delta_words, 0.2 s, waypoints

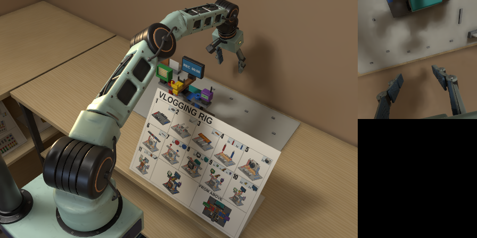R 243 733 1105, 24 92 31, -79 0 61, 84. Base. Camera 912, 3 69 73, 100 -5 0

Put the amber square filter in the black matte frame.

R down 1 away 1 tipaway 0 B500509500
